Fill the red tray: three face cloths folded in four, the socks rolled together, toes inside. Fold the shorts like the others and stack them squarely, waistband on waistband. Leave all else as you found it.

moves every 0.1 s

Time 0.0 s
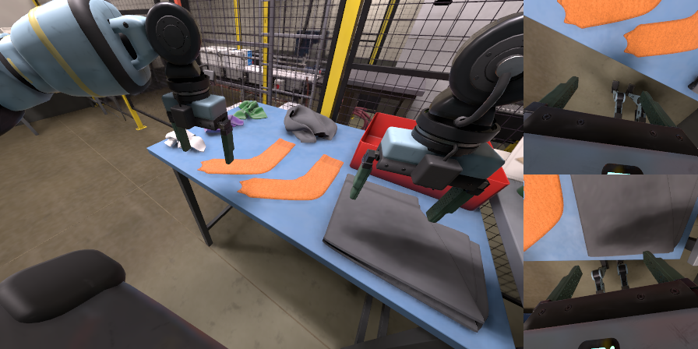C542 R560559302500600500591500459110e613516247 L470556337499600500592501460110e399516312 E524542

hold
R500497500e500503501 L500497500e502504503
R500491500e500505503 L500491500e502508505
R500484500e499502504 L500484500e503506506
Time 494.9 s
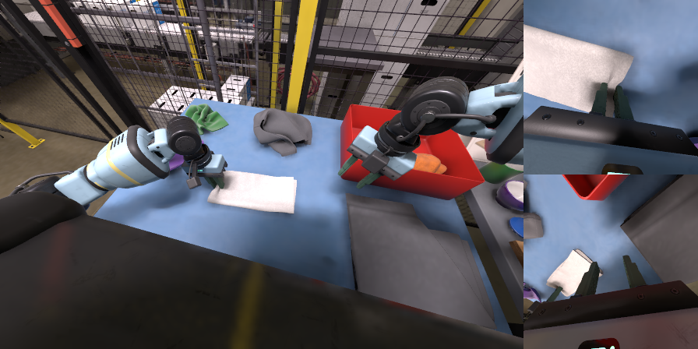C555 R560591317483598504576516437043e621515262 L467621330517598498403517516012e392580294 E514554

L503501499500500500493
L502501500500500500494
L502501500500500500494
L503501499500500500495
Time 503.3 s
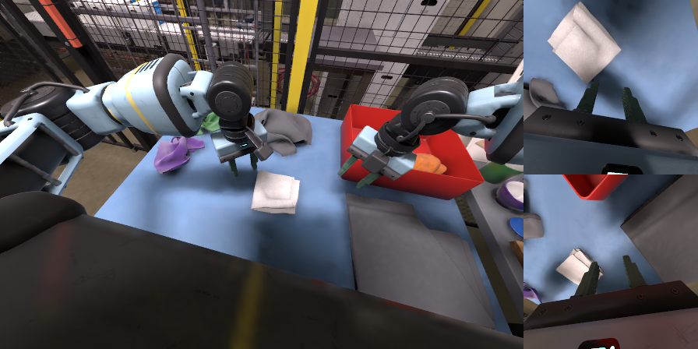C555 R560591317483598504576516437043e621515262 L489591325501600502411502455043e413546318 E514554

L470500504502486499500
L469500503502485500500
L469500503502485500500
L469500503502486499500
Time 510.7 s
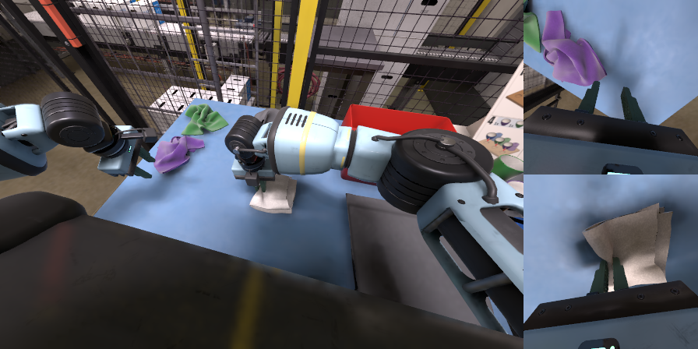C555 R503617325515599498597485483010e561548291 L421599331499597526502526403040e361540270 E514554

R504486499500501504500
R504485499500501505500
R504486499501502505500
R507484499503504504500
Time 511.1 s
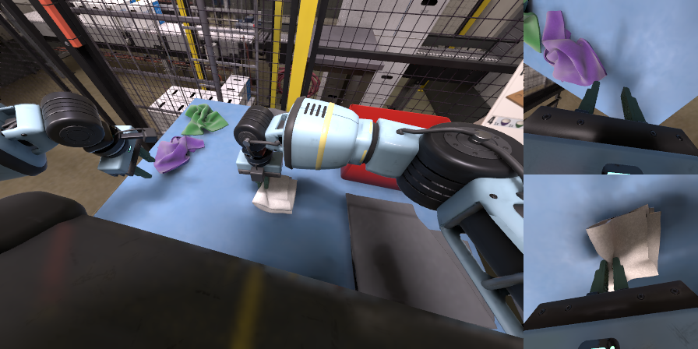C555 R505611325508600500598492480010e568545291 L420599331499597526502526403040e361540269 E514554

R509480499504505503500
R510479500504506503500
R511479500504506503500
R511479500504506503500
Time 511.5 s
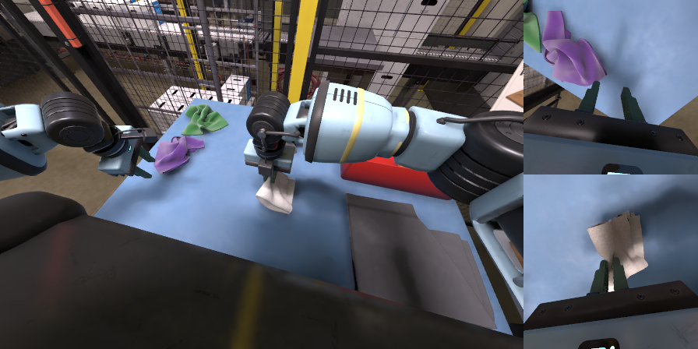C555 R510601325504600506596498472010e577540290 L421599331499597526502526403040e361539269 E514554

R511480500504507503500
R511478501504509502500
R512477503505511501500
R512476504506513500500
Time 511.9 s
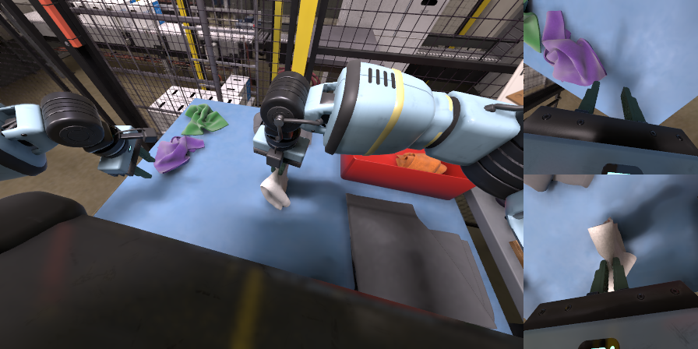C555 R515591326502599513591503458010e584535288 L420599331499597526502526403040e361539270 E514554

R513476504505513500500
R512476504505512501500
R512477504505512501500
R507485502503508500500
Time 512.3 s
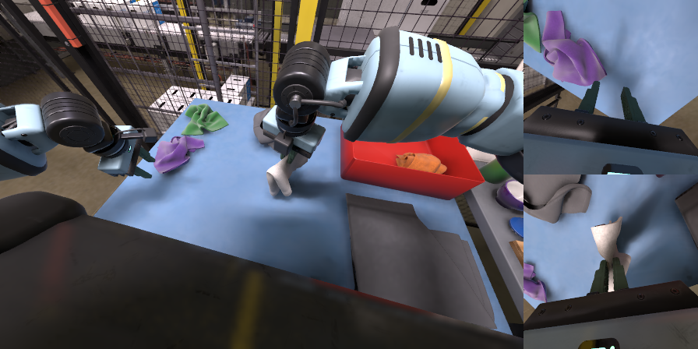C555 R520581327504598520581508442010e588529287 L420599331499597526502526403040e361540270 E514554

R502496500
hold
hold
hold
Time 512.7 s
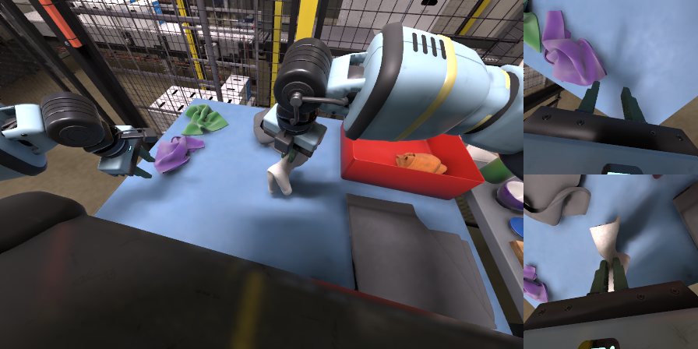C555 R520581327505598520581508442010e588528286 L420599331499597526502526403040e361540270 E514554

hold
hold
hold
hold
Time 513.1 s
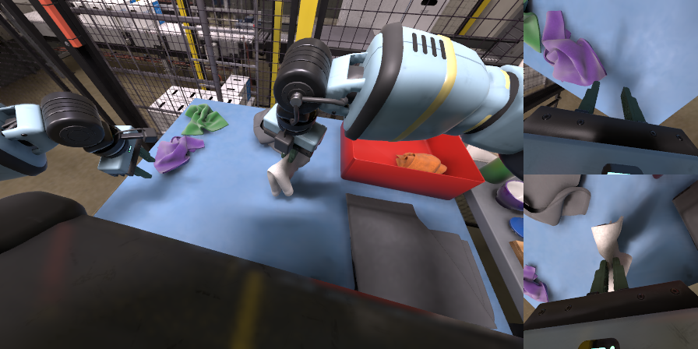C555 R520581327505598520581508442010e588528286 L421599331499597526502526403040e361540270 E514554

hold
hold
hold
hold
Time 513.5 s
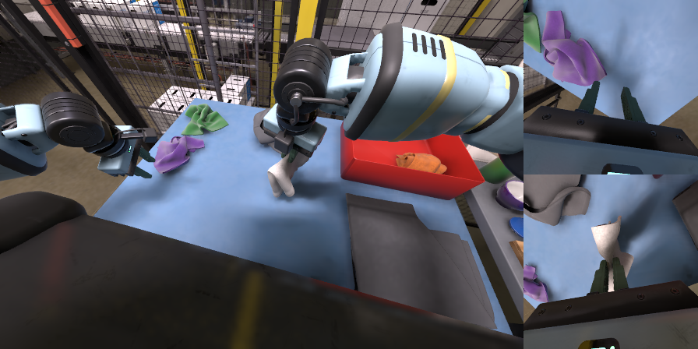C555 R520581327505598520581508442010e588528286 L421599331499597526502526403040e361540270 E514554

hold
hold
hold
hold
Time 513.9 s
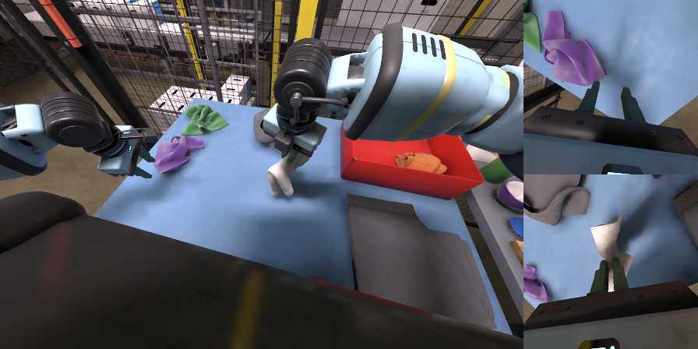C555 R520581327505598520581508442010e588528286 L421599331499597526502526403040e361540270 E514554

hold
hold
hold
hold
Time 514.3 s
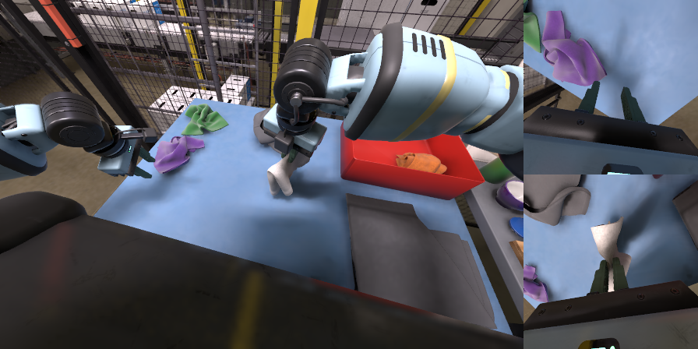C555 R520581327505598520581508442010e588528286 L420599331499597526502526403040e361540270 E514554

hold
hold
hold
hold
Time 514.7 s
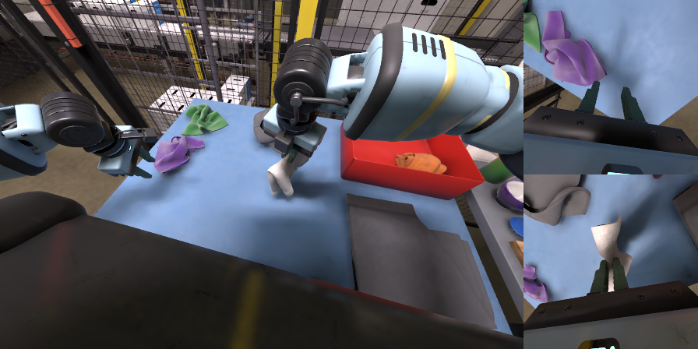C555 R520581327505598520581508442010e588528286 L420599331499597526502526403040e361540270 E514554

hold
hold
hold
hold
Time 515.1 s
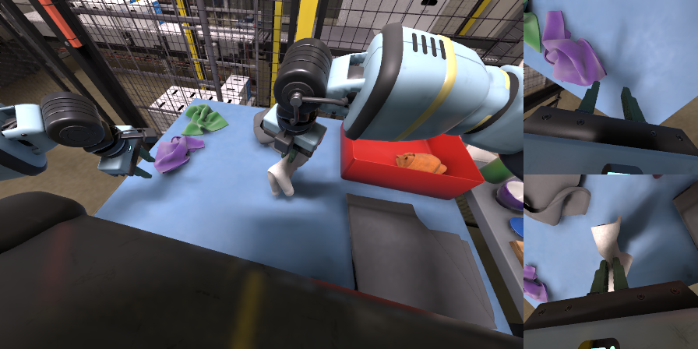C555 R520581327505598520581508442010e588528286 L420599331499597526502526403040e361540270 E514554

hold
hold
hold
R507492504503506501500
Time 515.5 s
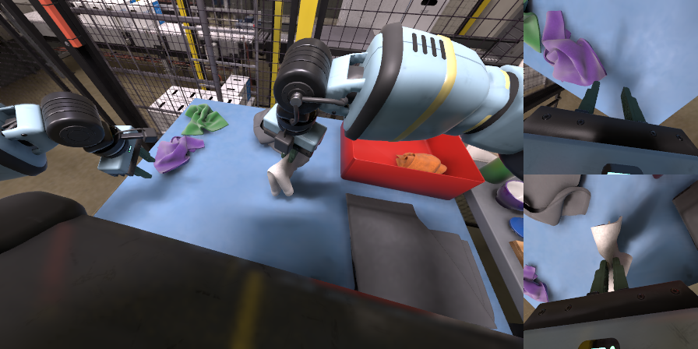C555 R520581327505598520580508441010e588528286 L420599331499597526502526403040e361540270 E514554

R513484507505511502500
R515481508505512503500
R515482508505513502500
R515481508505513502500e511488493
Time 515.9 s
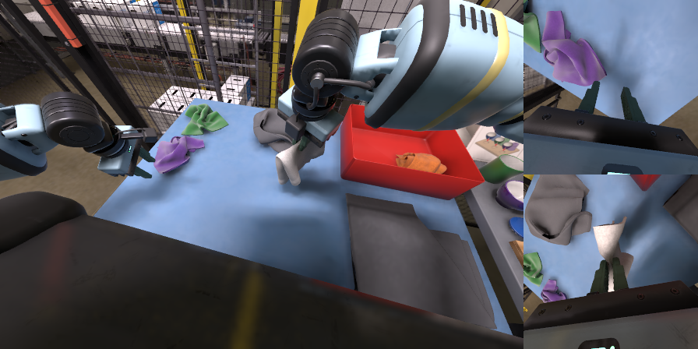C555 R527572331506596527567516428010e593524284 L420599331499597526502526403040e361540270 E514554

R515482508505513502500e510487493
R515482508505513502500
R517483508505513503500
R523485511506513504500
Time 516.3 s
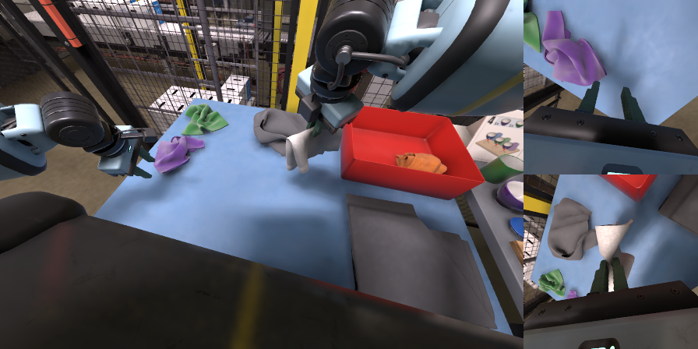C555 R534565334508594533551525418009e597520281 L421599331499597526502526403040e361539270 E514554

R529489514506513504500
R532491515506514505500
R533491515506514505500
R533491515506514505500
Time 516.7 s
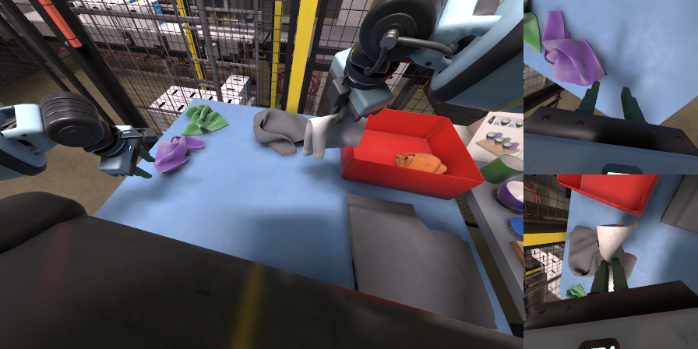C555 R549560341509591540531535412009e606520276 L420598331499597526502526403040e361539269 E514554

R532491515506514505500
R533491515506515505500
R533492516506514505500
R533495518505512504500
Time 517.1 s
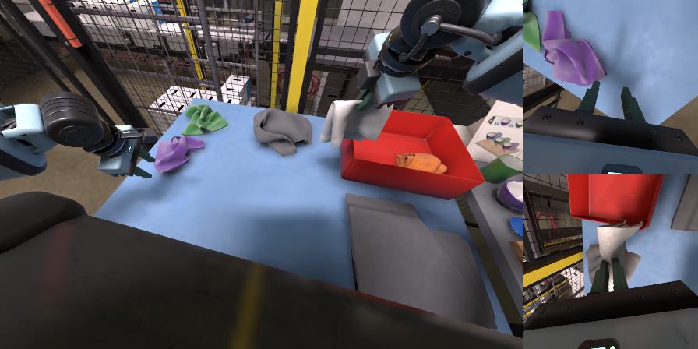C555 R563557348511588545509545411009e612521272 L420598331499597526502526403040e361539270 E514554

R534499519504510504500
R535501520504509504500
R534501521504509505500
R534501521504509505500
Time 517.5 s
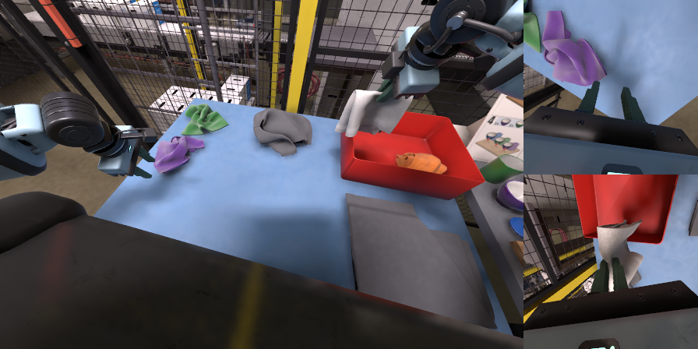C555 R578557357512587548494549413009e616523269 L420598331499597526502526403040e361539269 E514554

R533501521504509504500
R533501520504509504500
R533502520504508504500
R527506521503505503500
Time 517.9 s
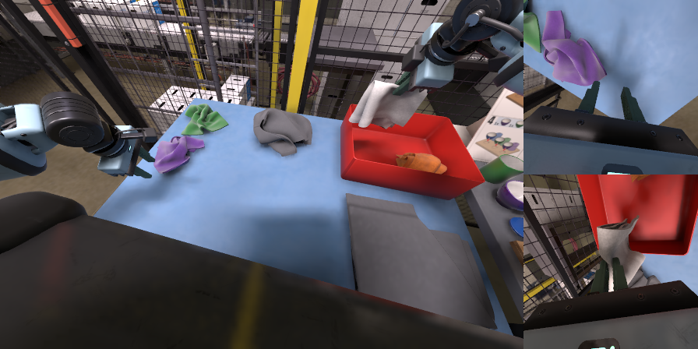C555 R593558366512585551480553417009e617526269 L420598331499597526502526403040e361539270 E514554

R520511521501502501500
R516514521
R516515522
R517514521
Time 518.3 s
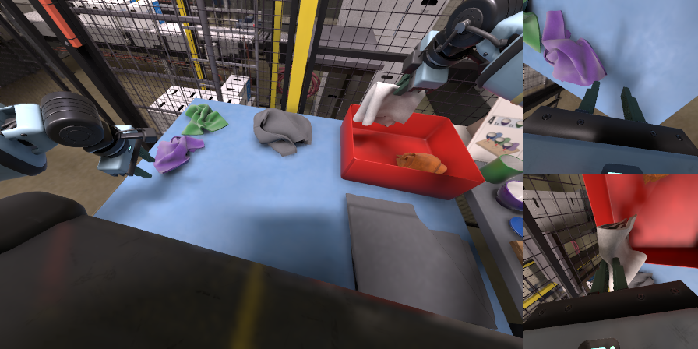C555 R601564375512585551480553417009e613529273 L420599331499597526502526403040e361539270 E514554

R516514520
R510516516500501500500
R505519512
R503521510499500500500
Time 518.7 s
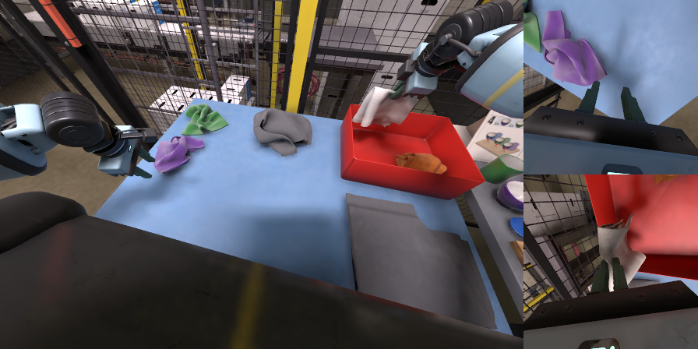C555 R605572382513585550479552417009e607533277 L421599331499597526502526403040e361539270 E514554

R502520510
R502520509499500501500
R503520509499501501500
R502516506499501500500
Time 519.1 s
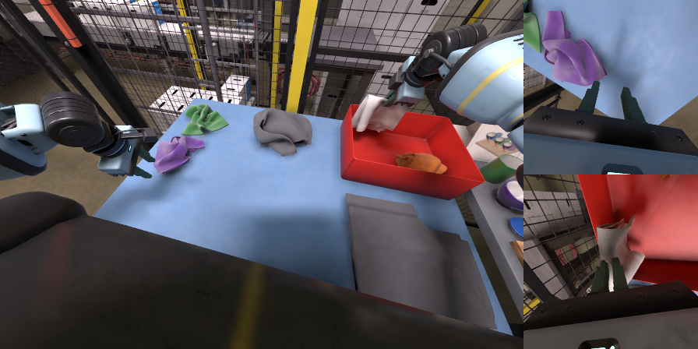C555 R606581386512587549479550416009e601537282 L420598331499597526502526403040e361539270 E514554

R501512503
R501509502
R500508502
R500505501
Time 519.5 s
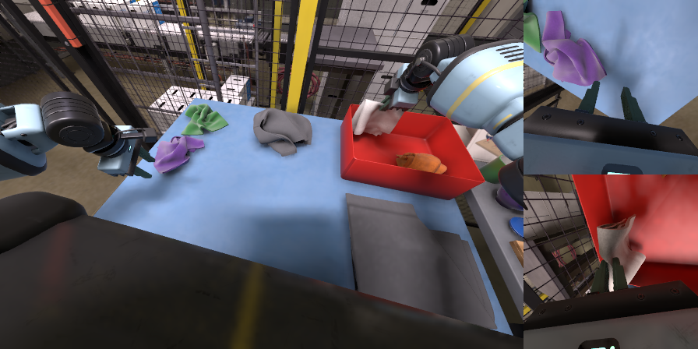C555 R606585387512587548479550416009e598539283 L420598331499597526502526403040e361539270 E514554

hold
hold
hold
hold
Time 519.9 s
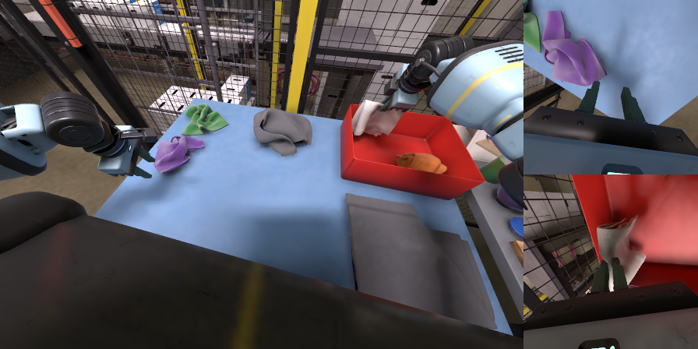C555 R606585387512587548479550416009e598539283 L420598331499597526502526403040e361539270 E514554

hold
hold
hold
hold
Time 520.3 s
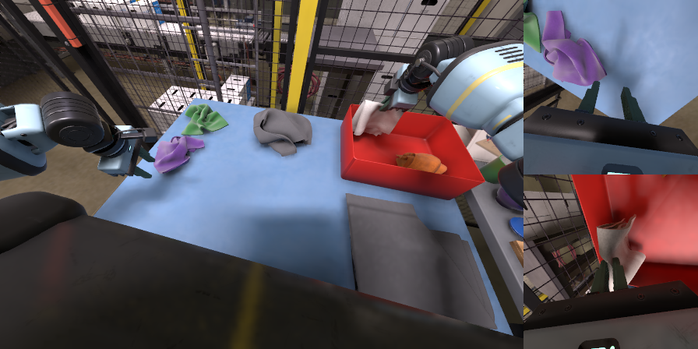C555 R606585387512587548479550416009e598539283 L420599331499597526502526403040e361539270 E514554

hold
R500498498500506504500
R500496495500513507500
R499494494501515508500
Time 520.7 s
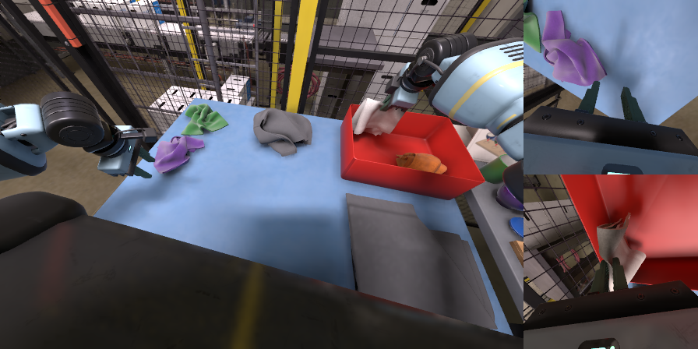C555 R606584385512587547465548420009e599539282 L420599331499597526502526403040e361539269 E514554

R499494494501515508500
R500495494500515509500
R500495494500516509500
R500495495500516508500
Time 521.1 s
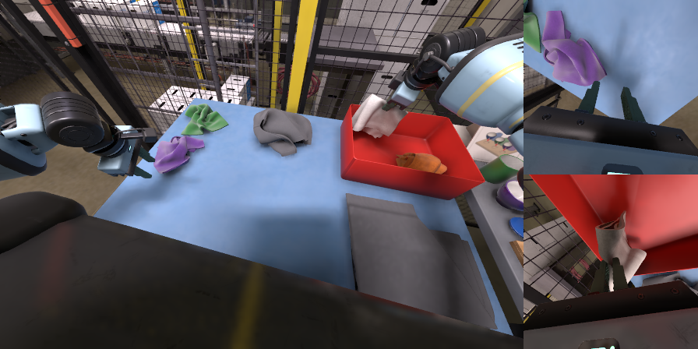C555 R606582383512588545442543431009e602538281 L420599331499597526502526403040e361539269 E514554

R500494495500515508500
R499494494501515508500
R500495494501515508500
R500496494500515508500
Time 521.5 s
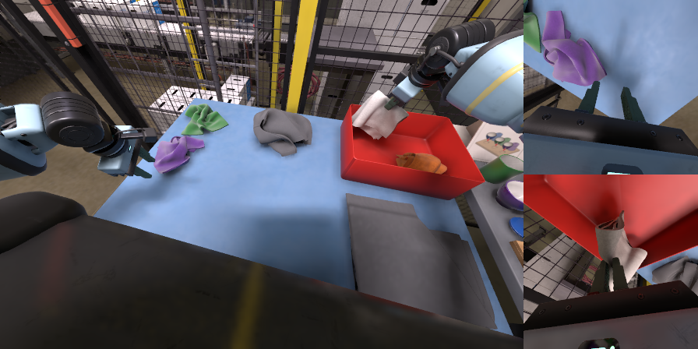C555 R606579380511589543423535447009e604537280 L420598331499597526502526403040e361539270 E514554

R499495494500515509500
R499496495501515508500
R500498496501515507500
R500500496501516507500
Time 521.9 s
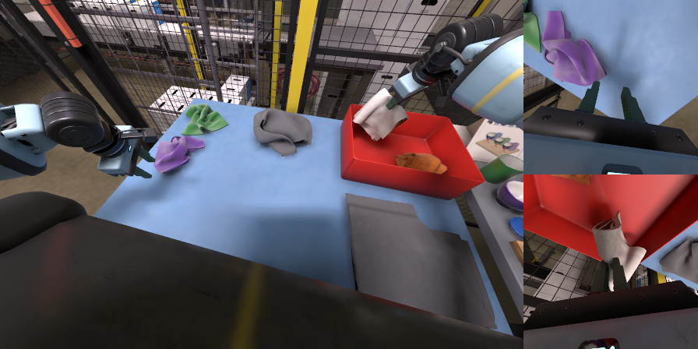C555 R606578378511590542409526467009e606536279 L420598331499597526502526403040e361539270 E514554

R500500496501516507500
R500499496501515507500
R500499496501515508500
R500499496501516508500
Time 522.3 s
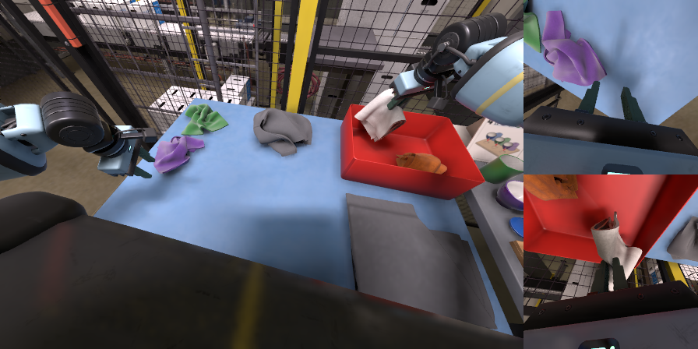C555 R606578376510591541402516490009e607536278 L420599331499597526502526403040e361539270 E514554

R500499496501516507500
R500499497501515507500e503496498
R500499496501515507500
R500498496501516507500
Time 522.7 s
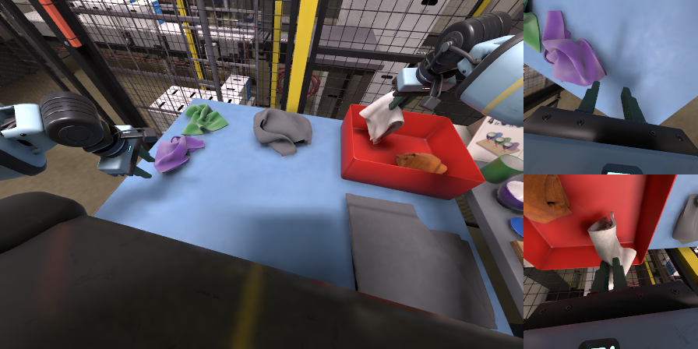C555 R606577375510591540401505514009e609535276 L420598331499597526502526403040e361539269 E514554

R499499497501516508500
R499500498501515508500
R499501499501515507500
R500502500501516506500
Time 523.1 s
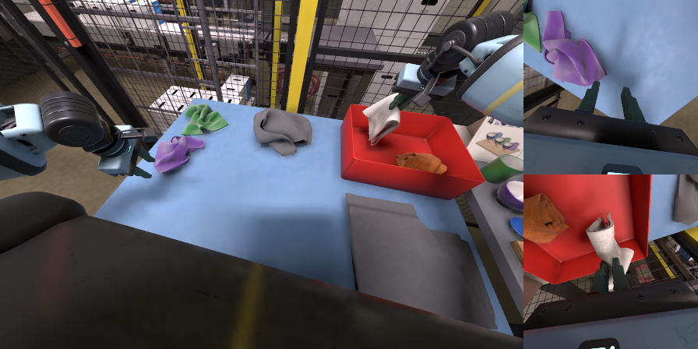C555 R605577374509591539407494536009e609536276 L420598331499597526502526403040e361539269 E514554

R499502501501516506500
R499502500502516507500
R499501500502516507500
R499501500502515507500
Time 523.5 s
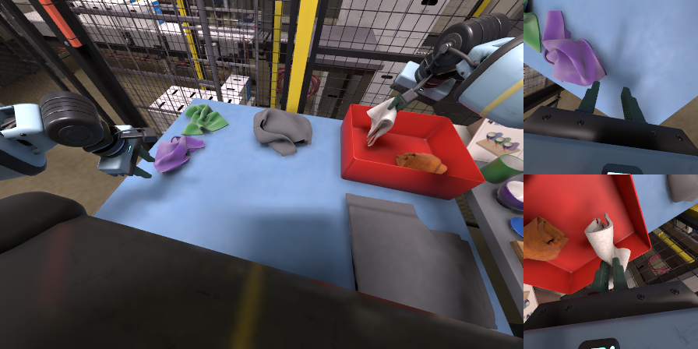C555 R605578374510591540420484557009e609537276 L420598331499597526502526403040e361539269 E514554

R498501501502515507500
R499502501501516507500
R499501500501516507500
R499501500502516506500
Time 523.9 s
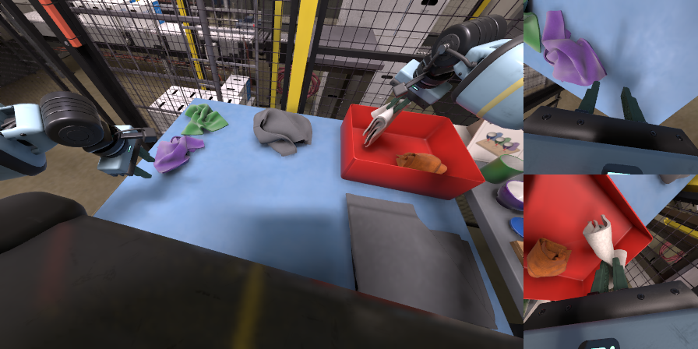C555 R604579374510591539438475574009e609537277 L420598331499597526502526403040e361539269 E514554

R499502500502516506500
R499503501501515507500
R499504502501515507500
R500505502502516507500
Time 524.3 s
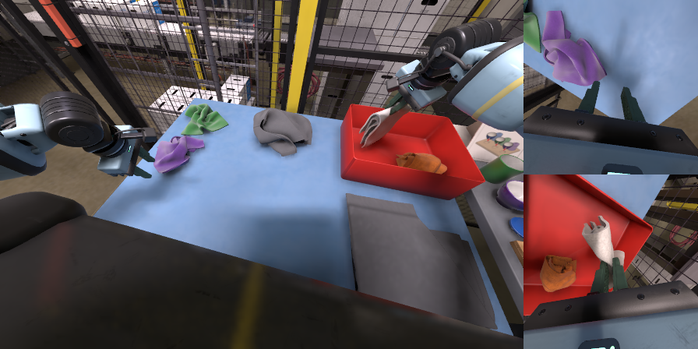C555 R604580375510591539460468586009e608538277 L420598331499597526502526403040e361539269 E514554

R500505502502516507500
R500505502502516507500
R499505502501515506500
R500505502501515506500
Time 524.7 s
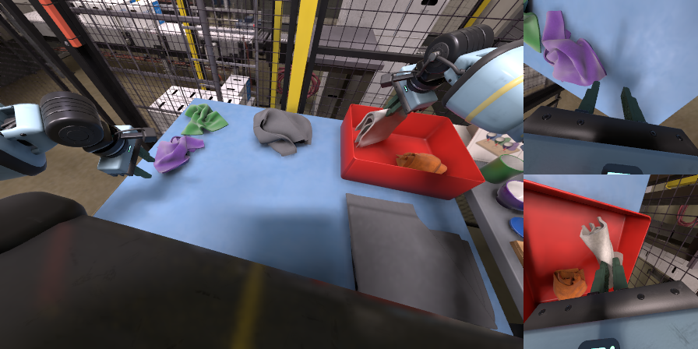C555 R604582376510591539484463591009e607540278 L420598331499597526502526403040e361539269 E514554

R500505502502516507500
R500505502502516507500
R499505502501516507500
R499505502501516507500
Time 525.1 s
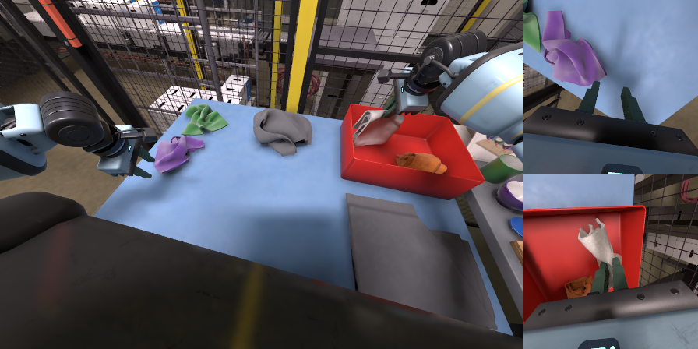C555 R604585377510592539511460591009e606541278 L420598331499597526502526403040e361539269 E514554

R500505502502514506500
R500507501501509504500
R500510500
R500512500
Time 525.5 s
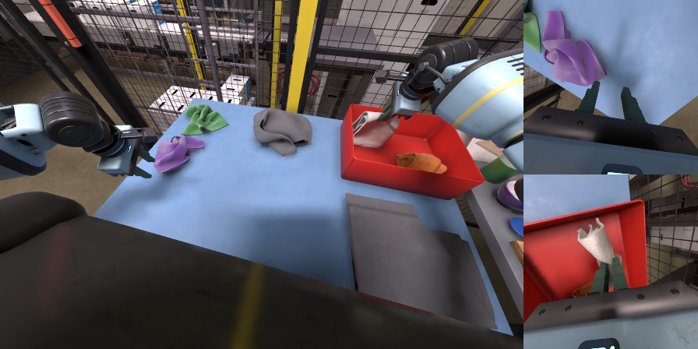C555 R604588377509592539522460589009e605543279 L420598331499597526502526403040e361539269 E514554

R501511500
R500506500
hold
R500500500
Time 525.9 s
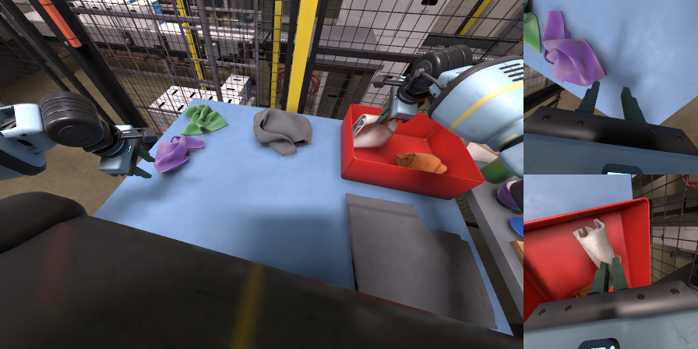C555 R604591377510592539522460589009e605545279 L420598331499597526502526403040e361539269 E514554

hold
hold
hold
hold
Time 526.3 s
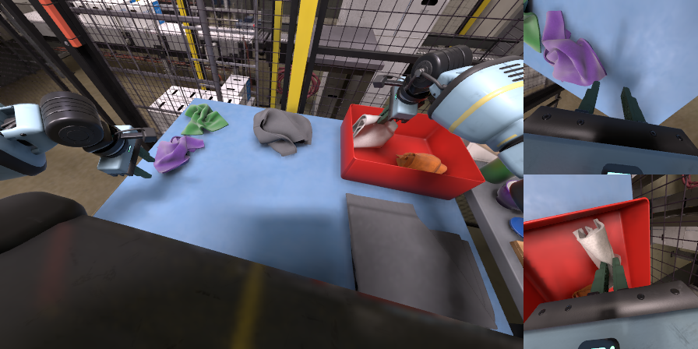C555 R604591377510592539522460589009e605545279 L420598331499597526502526403040e361539269 E514554

hold
hold
hold
R502499506503501499500
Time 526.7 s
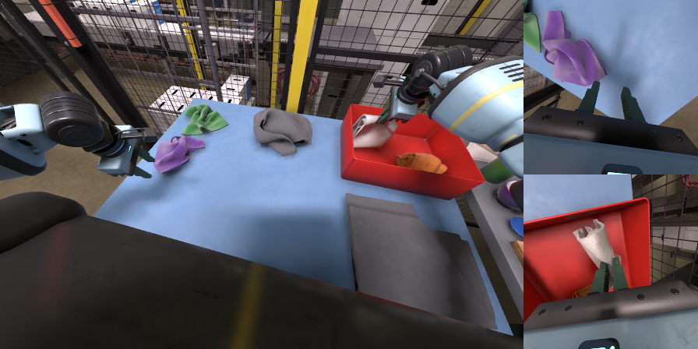C555 R604591377510591540522459589009e605545279 L420598331499597526502526403040e361539269 E514554

R503498511505501499500
R503498513506500499500
R504498514507500498500
R504498514507500498500
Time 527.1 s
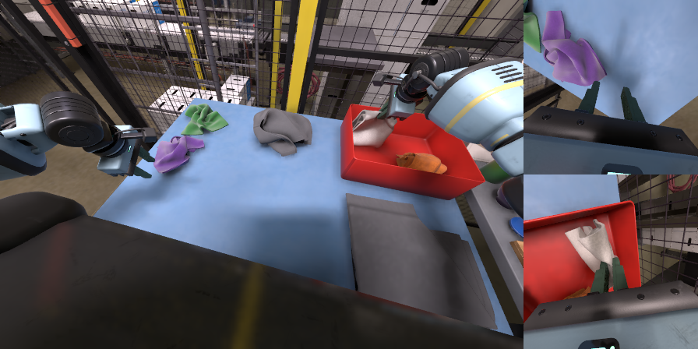C555 R606590383512587548521451584009e603545280 L420598331499597526502526403040e361539269 E514554

R503499513506500499500
R502502508
R501506503
R500508501
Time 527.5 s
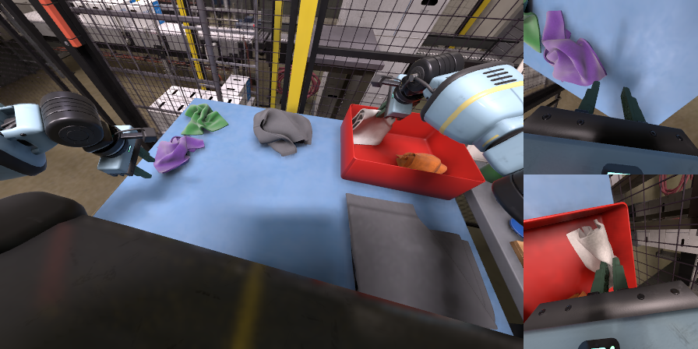C555 R606591386512585551521447583009e601546281 L420598331499597526502526403040e361539269 E514554

R500508499
R498506493
R497503486
R497502483499500500500
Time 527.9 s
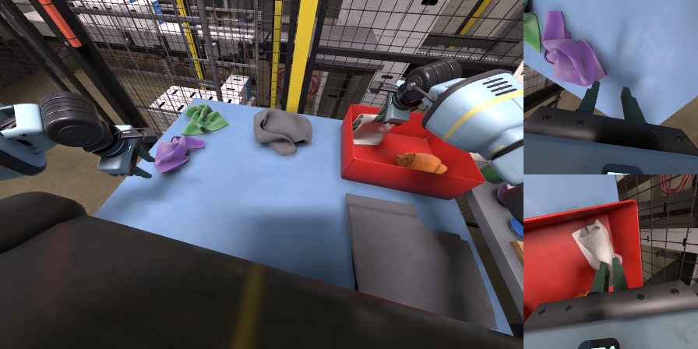C555 R605594382513585551521447583009e606548278 L420598331499597526502526403040e361539269 E514554

R496502482
R495502483499500501500
R496502483499500501500
R496502483499500500500
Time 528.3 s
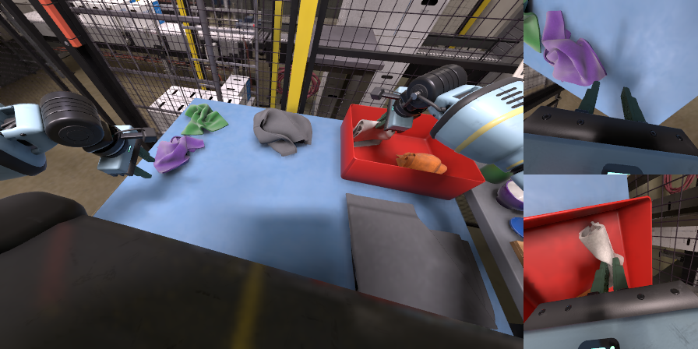C555 R603595374512586550521449583009e613549272 L420598331499597526502526403040e361539269 E514554

R496503483498500500500
R496507484497500501500
R496511486496500502500
R496513487496500501500
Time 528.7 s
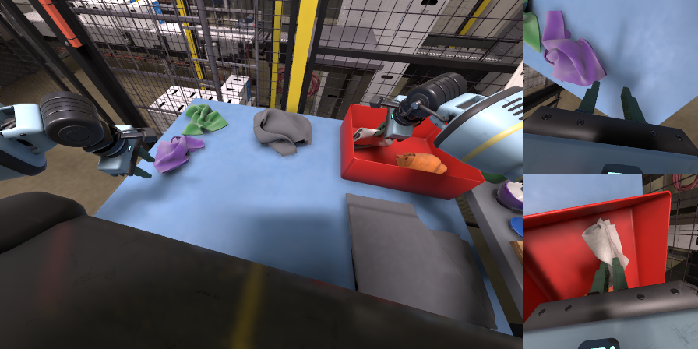C555 R602598368511588546521453586009e617551269 L420598331499597526502526403040e361539269 E514554

R497512488496500501500
R499508492497500501500
hold
R499500499499500500500
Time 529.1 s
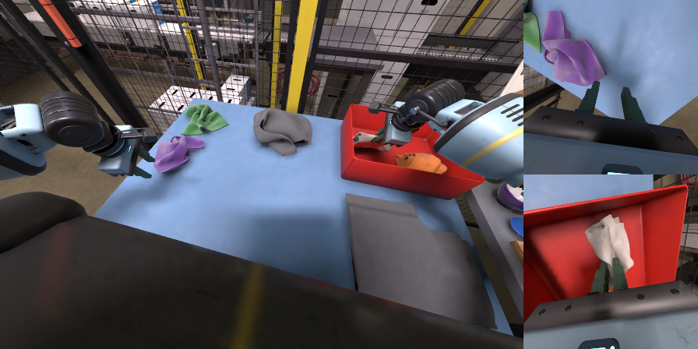C555 R601601365510590543522456587009e618552267 L420598331499597526502526403040e361539269 E514554

hold
hold
hold
hold
R499503495495500502500
